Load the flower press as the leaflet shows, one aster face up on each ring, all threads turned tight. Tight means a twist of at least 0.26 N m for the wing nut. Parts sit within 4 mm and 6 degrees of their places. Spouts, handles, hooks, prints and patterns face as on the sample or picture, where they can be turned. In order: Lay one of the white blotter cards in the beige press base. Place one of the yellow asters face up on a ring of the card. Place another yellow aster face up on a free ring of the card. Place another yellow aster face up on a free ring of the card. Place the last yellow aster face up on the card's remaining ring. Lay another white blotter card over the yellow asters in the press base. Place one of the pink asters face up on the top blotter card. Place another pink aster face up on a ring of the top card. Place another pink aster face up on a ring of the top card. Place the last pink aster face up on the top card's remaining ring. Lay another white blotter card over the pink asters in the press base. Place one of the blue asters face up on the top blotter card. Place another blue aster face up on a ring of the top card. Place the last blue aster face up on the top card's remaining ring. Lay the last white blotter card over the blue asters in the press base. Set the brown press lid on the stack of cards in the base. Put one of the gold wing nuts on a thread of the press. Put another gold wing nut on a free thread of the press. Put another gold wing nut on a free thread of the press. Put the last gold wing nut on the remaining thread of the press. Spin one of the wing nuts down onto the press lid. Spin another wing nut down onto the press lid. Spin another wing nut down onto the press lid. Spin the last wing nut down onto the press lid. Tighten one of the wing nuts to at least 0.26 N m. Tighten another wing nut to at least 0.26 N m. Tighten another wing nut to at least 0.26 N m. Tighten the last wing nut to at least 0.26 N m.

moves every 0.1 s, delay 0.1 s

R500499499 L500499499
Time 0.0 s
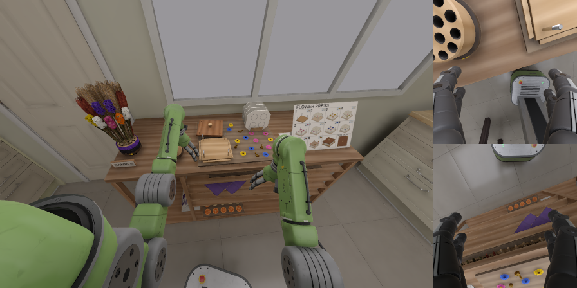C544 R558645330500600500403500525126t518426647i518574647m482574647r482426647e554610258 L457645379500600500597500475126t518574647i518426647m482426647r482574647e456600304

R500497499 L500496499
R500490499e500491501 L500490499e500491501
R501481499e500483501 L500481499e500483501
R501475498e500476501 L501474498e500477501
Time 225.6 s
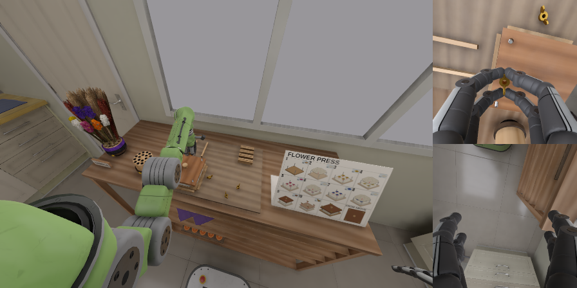C544 R647650245500600500503500600126t518426647i518574647m482574647r482426647e575611233 L462655393500600499493499400000t519506645i518493645m482493645r482506646e458594316

L454501512
L462500509
L473500506
L483499503501500500500
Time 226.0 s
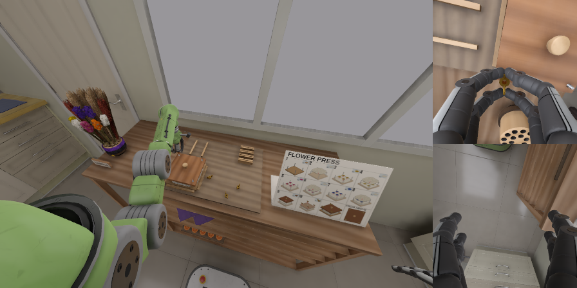C544 R647650245500600500503500600126t518426647i518574647m482574647r482426647e575611233 L443656398500600499492499400000t519506645i518493645m482493645r482506646e450592321

L492499501
hold
L500499499
hold
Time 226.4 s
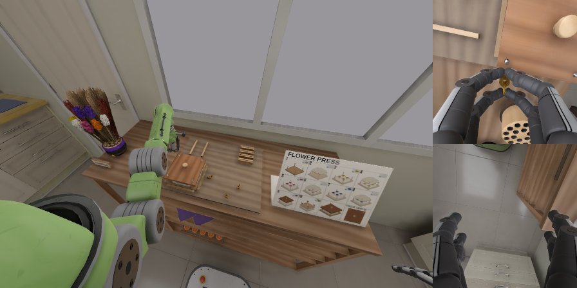C544 R647650245500600500503500600126t518426647i518574647m482574647r482426647e575611233 L438656399500600500492500400000t519506645i518493645m482493645r482506646e447591323

hold
hold
L502500498
L505501497
L509502497
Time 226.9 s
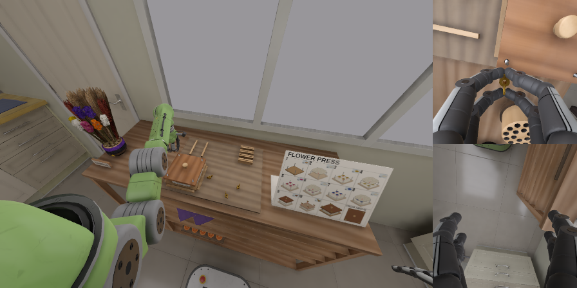C544 R647650245500600500503500600126t518426647i518574647m482574647r482426647e575611233 L438656399500600500492500400000t519506645i518493645m482493645r482506646e448591322

L511503496
L511506496
L509507496
L505507497
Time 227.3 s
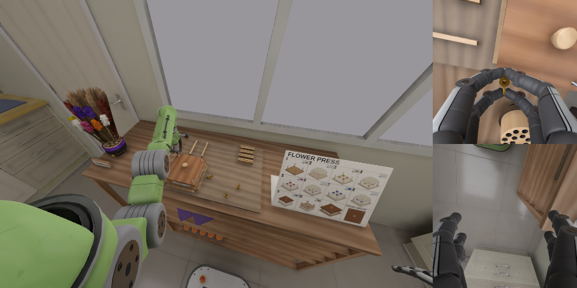C544 R647650245500600500503500600126t518426647i518574647m482574647r482426647e575611233 L442658398500600500492500400000t519506645i518493645m482493645r482506646e450593321

L502507498
L500506499
L499505499
L499505498
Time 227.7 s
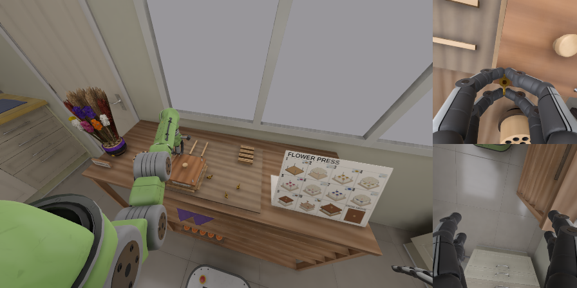C544 R647650245500600500503500600126t518426647i518574647m482574647r482426647e575611233 L444661398500600500492500400000t519506645i518493645m482493645r482506645e450594321

L499506499
L499506499
hold
Le500520498
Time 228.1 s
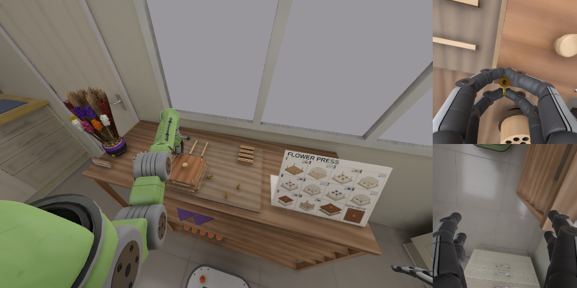C544 R647650245500600500503500600126t518426647i518574647m482574647r482426647e575611234 L444661399500600500492500400000t519506645i518493645m482493645r482506645e450594322

hold
hold
L499504498
L499503498
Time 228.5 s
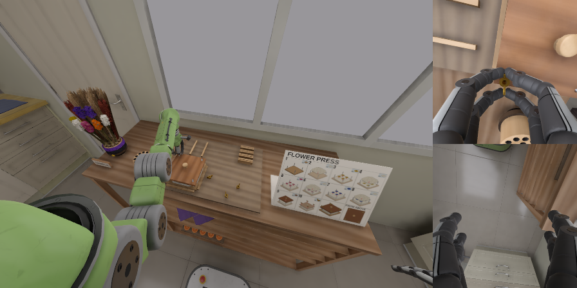C544 R647650245500600500503500600126t518426647i518574647m482574647r482426647e575611234 L444661399500600500492500400000t519506645i518493645m482493645r482506645e450596322

L499501499
L498500499
Lt499472481i500543464r500458468e499508499
L498500498
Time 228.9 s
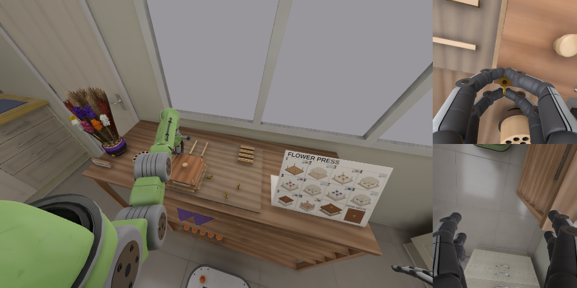C544 R647650245500600500503500600126t518426647i518574647m482574647r482426647e575611233 L444661398500600500492500400000t519506645i518493645m482493645r482506645e450595321

L499502498
L499503498
L499503498
L499502499
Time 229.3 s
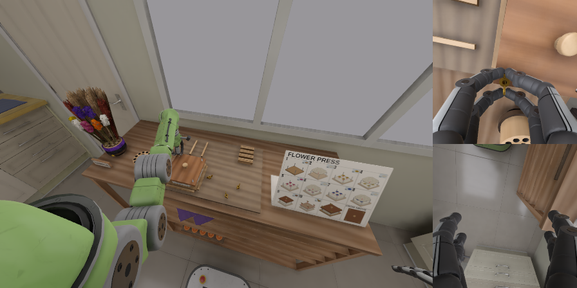C544 R647650245500600500503500600126t518426647i518574647m482574647r482426647e575611233 L443662398500600500492500400000t518506645i518493645m482493645r482506646e450597321

hold
hold
hold
hold
L500500499500522500500
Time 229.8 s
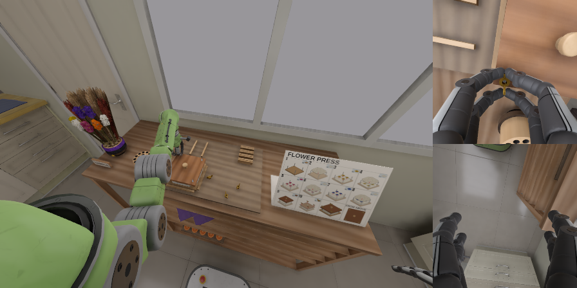C544 R647650245500600500503500600126t518426647i518574647m482574647r482426647e575611233 L443662398500600500492500400000t518506645i518493645m482493645r482506646e450597321

L500500499500544500500
L500500499500554500500
L500500499500555500500
L500500499500555500500
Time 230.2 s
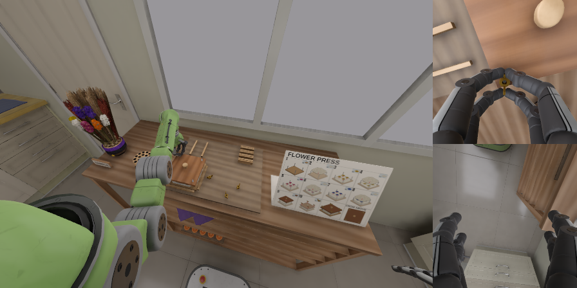C544 R647650245500600500503500600126t518426647i518574647m482574647r482426647e575611233 L443662398500600500438500421000t518506645i518493645m482493645r482506646e450599321

L500500499500555500500
L500500499500555500500
L500500499500552500500t500478487i500535475m500535476r500466478
L500500499500534500500t500492496i500514494m500513494r500487494
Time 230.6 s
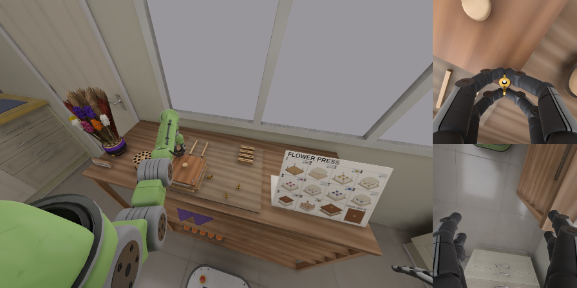C544 R647650245500600500503500600126t518426647i518574647m482574647r482426647e575611233 L443662398500600500401500488000t518506645i518493645m482493645r482506646e450602321

Lt500501500i500500501m500500501r500500501
L500500498500502500500t500501500i500499500m500499500r500501500
Lt500501499i500498499m500499499r500501499
Lt500501499i500498499m500498499r500501499
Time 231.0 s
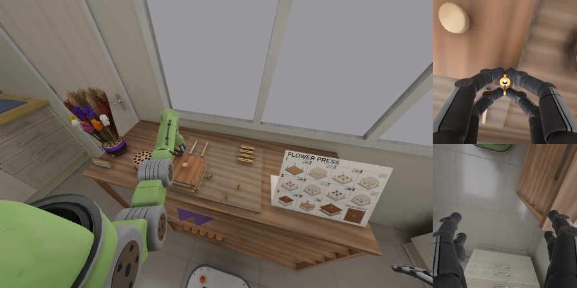C544 R647650245500600500503500600126t518426647i518574647m482574647r482426647e575611233 L443662398500600500400500509001t518508646i518492646m482492646r482508647e450603321

Lt500503499i500496499m500496499r500503499
Lt500503500i500497500
Lt500502500m500498500e500505503
Lt500501501i500498501m500498501r500503501
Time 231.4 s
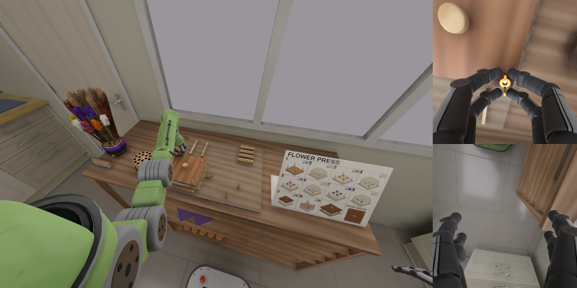C544 R647650245500600500503500600126t518426647i518574647m482574647r482426647e575611233 L443663397500600500400500508008t518512645i518488645m482488645r482511646e450604320

Lt500502501r500503501
L499496500i500498501m500498501
L500492499500499500500t500502501i500498501r500502500
L502488497501493500500
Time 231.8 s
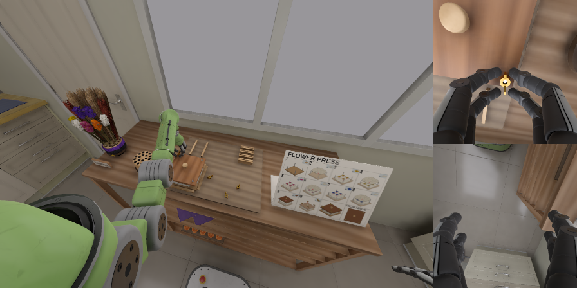C544 R647650245500600500503500600126t518426647i518574647m482574647r482426647e575611233 L443662398500600500400500508011t518513646i518487646m482486646r482514646e450604321

L505486495502486501500r500501500
L513487490504478501500t500501500e508508486
L522489484505471500500
L534494476506465499500
